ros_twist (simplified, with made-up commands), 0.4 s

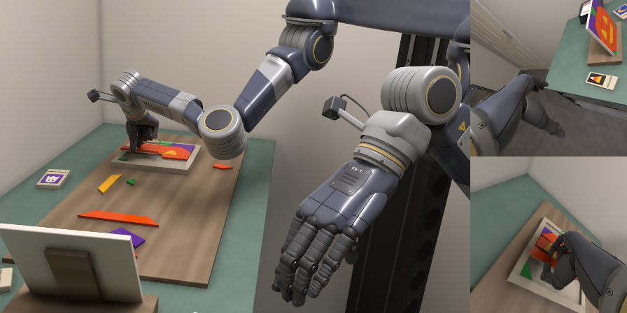R 340 -562 46, -1 0 -100, -69 -72 1, 7, tips 17 31 107, 18 62 108, 7 45 63, -10 43 56, -22 42 51. L 517 278 198, 0 0 -100, -100 0 0, 96, tips 15 12 123, 21 -106 124, 4 -106 125, -13 -107 122, -28 -104 102. Base. Camera 911 596 517, -58 -73 -35, -80 60 7

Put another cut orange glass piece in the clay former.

right_twist: {linear: {x: -0.030, y: -0.008, z: -0.020}, angular: {x: 0.00, y: 0.00, z: 0.00}}
right_gripper: {position: 0.000}
right_thumb: {thumb_x: 0.000, thumb_y: 0.000, thumb_z: 0.000}
right_index: {index_x: 0.000, index_y: 0.000, index_z: 0.000}
right_middle: {middle_x: 0.000, middle_y: 0.000, middle_z: 0.000}
right_ring: {ring_x: 0.000, ring_y: 0.000, ring_z: 0.000}
right_little: {little_x: 0.000, little_y: 0.000, little_z: 0.000}
left_twist: {linear: {x: 0.000, y: 0.000, z: 0.000}, angular: {x: 0.00, y: 0.00, z: 0.00}}
left_gripper: {position: 0.096}
left_thumb: {thumb_x: 0.000, thumb_y: 0.000, thumb_z: 0.000}
left_index: {index_x: 0.000, index_y: 0.000, index_z: 0.000}
left_middle: {middle_x: 0.000, middle_y: 0.000, middle_z: 0.000}
left_ring: {ring_x: 0.000, ring_y: 0.000, ring_z: 0.000}
left_little: {little_x: 0.000, little_y: 0.000, little_z: 0.000}
cmd_vel: {linear: {x: 0.000, y: 0.000}, angular: {z: 0.000}}
